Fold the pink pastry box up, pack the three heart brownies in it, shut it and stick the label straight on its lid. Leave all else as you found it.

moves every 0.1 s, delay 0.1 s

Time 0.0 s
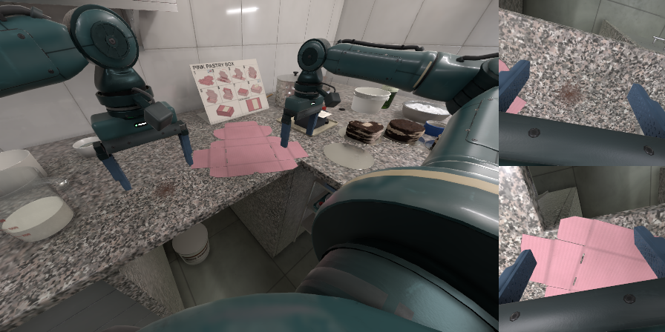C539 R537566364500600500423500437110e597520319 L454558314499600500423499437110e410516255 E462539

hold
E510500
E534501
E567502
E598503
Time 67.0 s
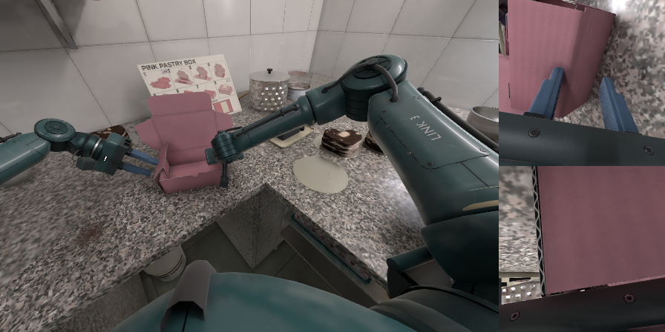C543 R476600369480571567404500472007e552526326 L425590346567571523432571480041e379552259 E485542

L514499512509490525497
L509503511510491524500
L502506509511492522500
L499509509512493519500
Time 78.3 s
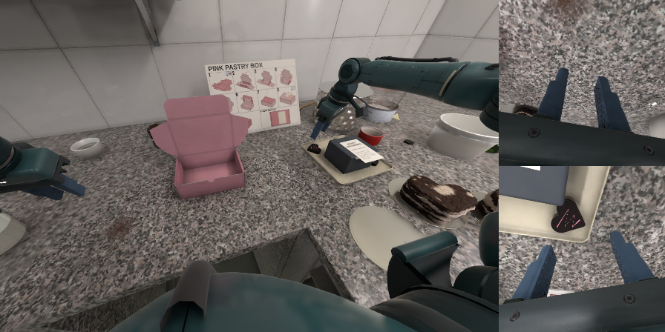C543 R564586387485598514434500425062e601526311 L404573305490594533404500472031e368534226 E485542

R506528510500486500500
R504517506500491500500
hold
R500500500
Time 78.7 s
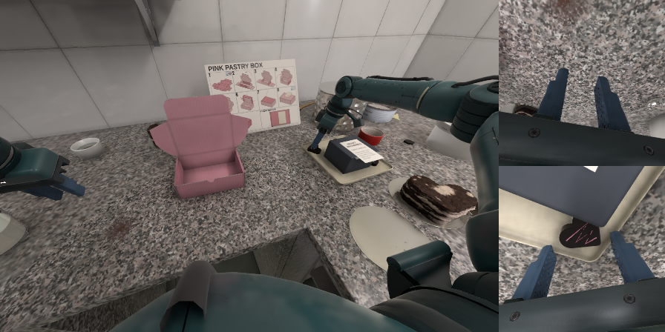C543 R566596390482598511447500415062e598531313 L404573305490594533404500472031e368534226 E485542

hold
R500501500
R500508501
R499515501500499500500
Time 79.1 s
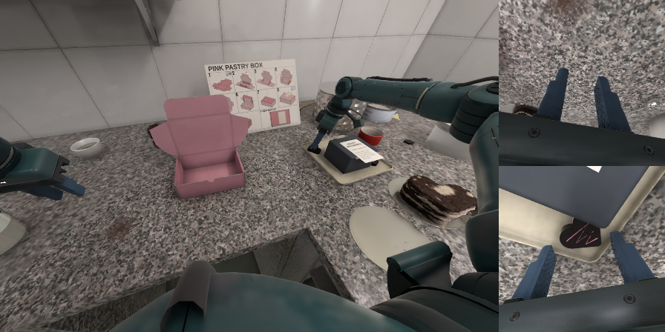C543 R566596390483598511447500415062e598531313 L404573305490594533404500472031e368534226 E485542

R499516500
R499513500500500500497e499503500
R500509500500500500496e498500501
R500505500
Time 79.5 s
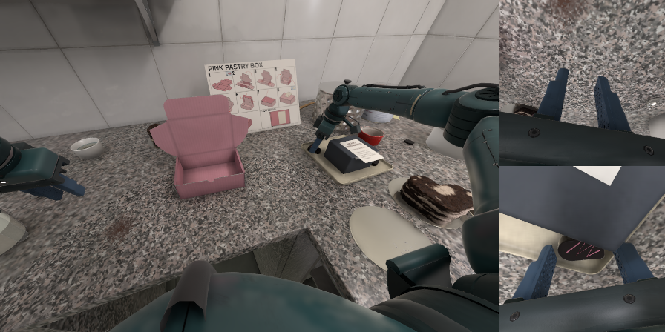C543 R566603390482598511447500415058e597533314 L404573305490594533404500472031e368534226 E485542

R500502500500500500497
hold
R500502499500500500497
hold
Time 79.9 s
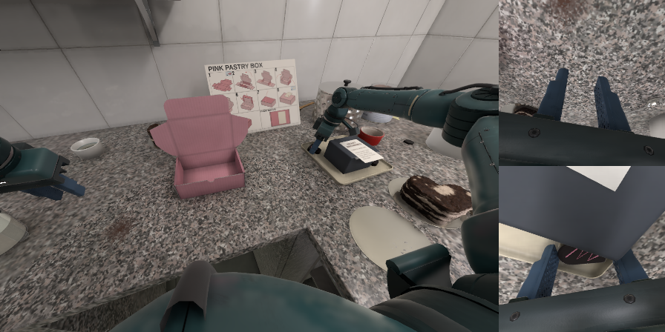C543 R566603390483598511447500415055e597533315 L404573305490594533404500472031e368534226 E485542

R500502500500500500497
hold
hold
hold
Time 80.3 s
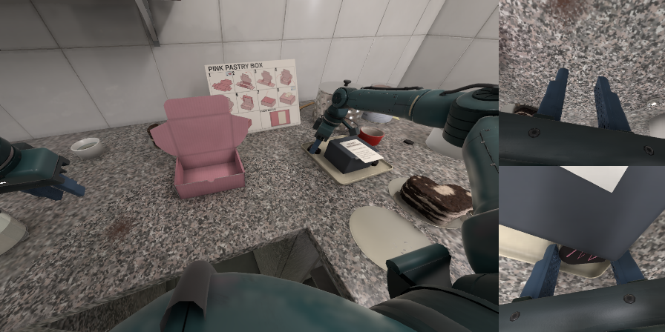C543 R566603390482598511447500415050e597533315 L404573305490594533404500472031e368534226 E485542

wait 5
R501500500
R501499500
hold
R499499500500500500497
R499499500500500500496
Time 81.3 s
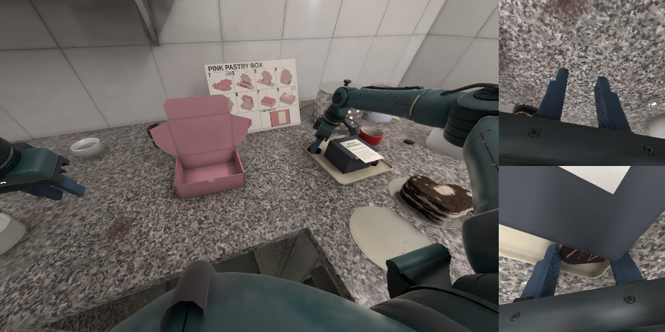C543 R566603390483598511447500415048e597533314 L404573305490594533404500472031e368534226 E485542

R500500500500500500509
R501500500500500500497
hold
R500500500
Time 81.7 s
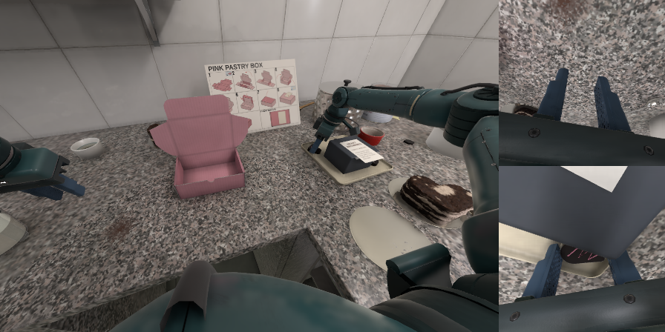C543 R566603390483598511447500415046e598533314 L404573305490594533404500472031e368534226 E485542

R500500500500500500496
R500500500500500500509
R500500500500500500497
R500500500500500500509
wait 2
R500494500
R500486500
R500469500
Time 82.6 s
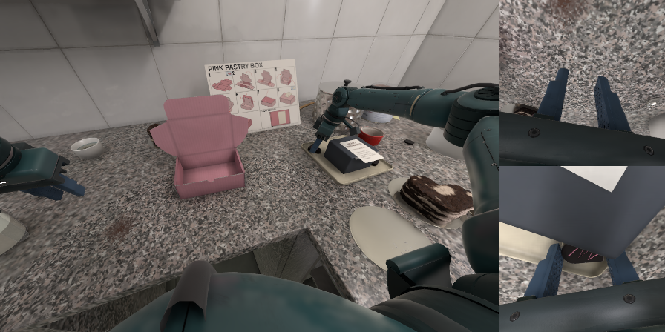C543 R566602390483598511447500415045e598533314 L404573305490594533404500472031e368534226 E485542

R498454500
R493449496500501500500e500478495
R486455491500502500500e500478494
R473471482500504500500e503484493
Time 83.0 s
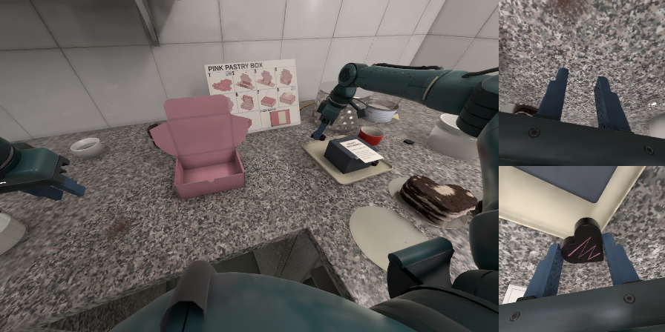C543 R565584389482598512447500415045e598526312 L404573305490594533404500472031e368534226 E485542

R461487475499507500500e504489493
R457497472499508500500e501490496
R456500471500508500500e498490498
R455500470500509501500e494489500
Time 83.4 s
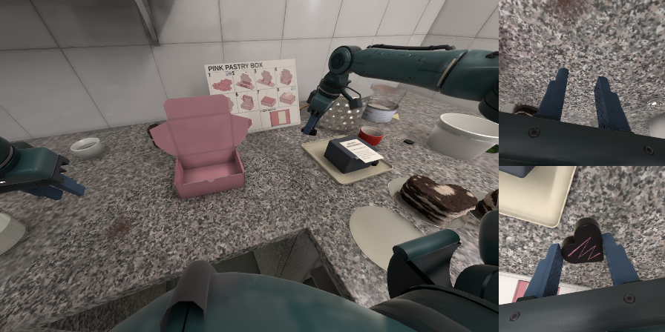C543 R547576378484598513438501421045e599519309 L404573305490594533404500472031e368534226 E485542

R455500471500509501500
R455500471500508500500
R455500471500508500500
R455500472499509501500e477485507
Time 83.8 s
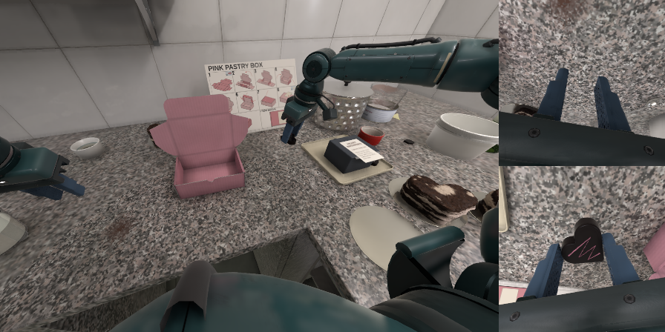C543 R530576366486598515430501429045e595515310 L404573305490594533404500472031e368534226 E485542

R454500475499509501500
R451499480500508500500
R449500486500508500500
R448500493500509500500e453490511
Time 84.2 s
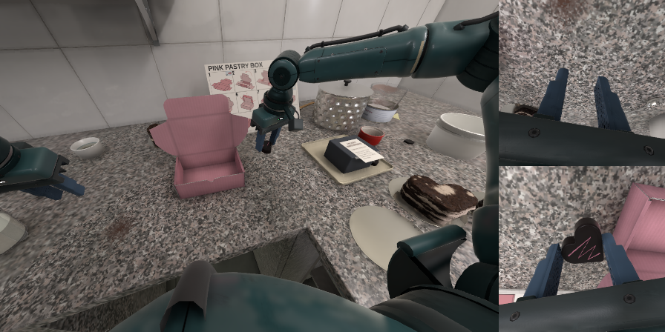C543 R509576355488598517421500439045e583509314 L404573305490594533404500472031e368534226 E485542

R447500497500509501500e449492509
R446500500500508501500e448497507
R446500501500508501500
R447500501501507500500
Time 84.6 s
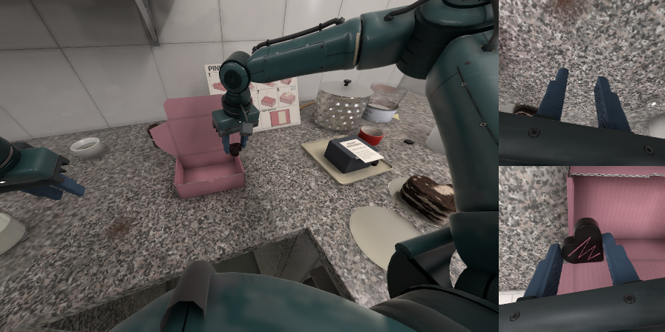C543 R483576353490598518413500451045e554506319 L404573305490594533404499472031e368534226 E485542

R449502500501505500500
R454512500e454513498
R464520500e463515498
R480515501
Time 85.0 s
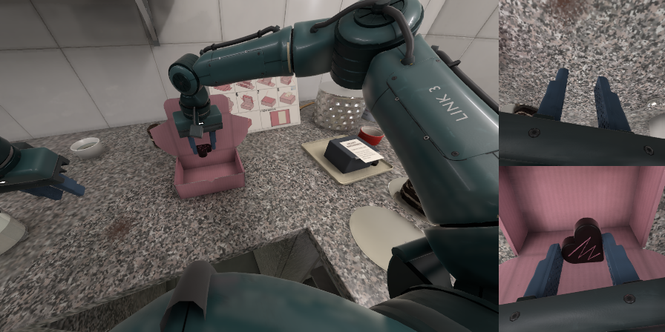C543 R463579352492598518410500457045e538510318 L404573305490594533404499472031e368534226 E485542

hold
hold
hold
hold
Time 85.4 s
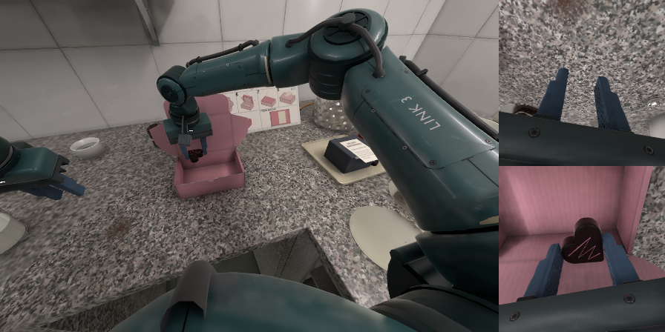C543 R458582352491598519410500457045e532513318 L404573305490594533404500472031e368534226 E485542

hold
R499515500
R498532499
R499540499
R500539500e495517504
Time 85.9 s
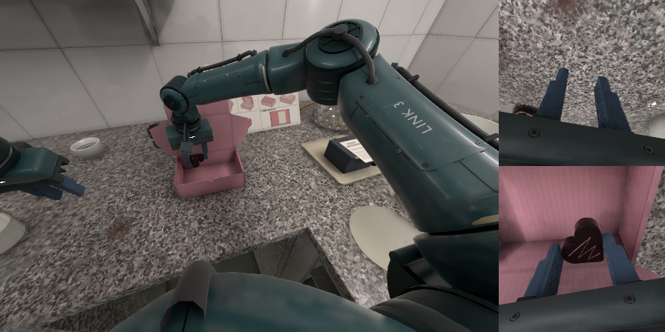C543 R458589352491598519410500457045e531516319 L404573305490594533404500472031e368534226 E485542

R500530500e495512502
R499518500500500500514
R500507500
hold
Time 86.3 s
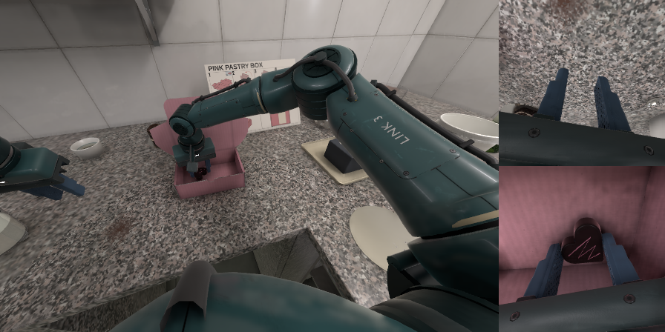C543 R458602352491598519410500457045e529523320 L404573305490594533404500472031e368534226 E485542

R500500500
R500500500
hold
hold
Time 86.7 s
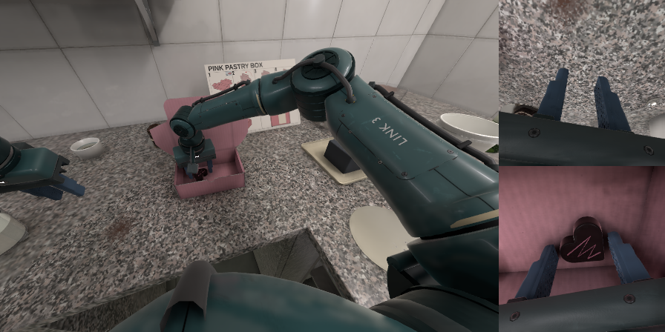C543 R458603352491598519410500457059e529523320 L404573305490594533404500472031e368534226 E485542

hold
R500490500
R500478500
R500463500
R501453500e507477494
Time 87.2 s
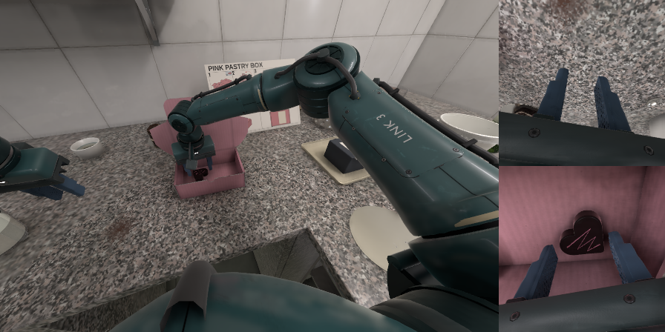C543 R458598352491598519410500457059e530521320 L404573305490594533404500472031e368534226 E485542

R507452500e512473493
R517458500e520475495
R534475500500502500500e534480499
R549491500500504500500e546485501
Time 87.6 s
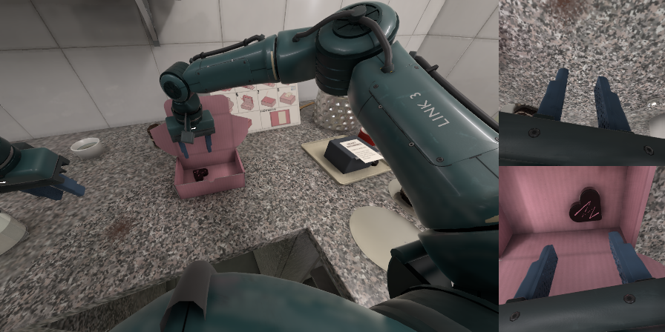C543 R462579352491598519410500457059e536510318 L404573305490594533404500472031e368534226 E485542

R555499501500505500500e550489500
R555500501500505500510e549492497
R555501500499505500500e548494494
R555501500499506499500
